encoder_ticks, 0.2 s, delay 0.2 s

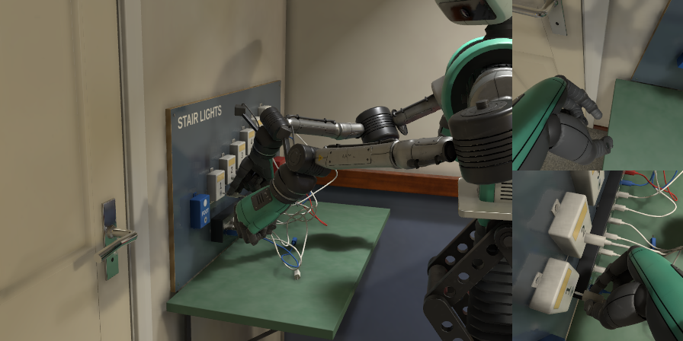R joints 60 9 -63 75 21 -100 159, 595 -28 992, 55 29 -78, -4 -93 -37, 2, tips 17 35 124, 16 59 126, 7 45 64, -10 42 58, -21 41 52. L joints -5 86 -11 124 60 -39 86, 440 270 1000, 11 -60 -80, -88 -43 21, 14, tips 15 -26 125, 15 -67 125, 7 -43 74, -10 -40 66, -21 -39 59. Torso joints 355. Base. Camera 102 1349 1389, 29 -93 -23, -95 -30 1
2729,2147,1336,2905,2287,906,3853,2,17,35,124,16,59,126,7,45,64,-10,42,58,-21,41,52,1987,3022,1923,3454,2727,1602,3029,14,15,-26,125,15,-67,125,7,-43,74,-10,-40,66,-21,-39,59,355,0,0,2048

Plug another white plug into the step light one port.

2738,2135,1339,2873,2287,919,3841,0,18,41,122,17,51,123,6,45,64,-10,43,57,-21,41,51,1987,3021,1922,3454,2727,1601,3028,14,15,-26,125,15,-67,125,7,-44,74,-10,-40,67,-21,-40,58,355,0,0,2048
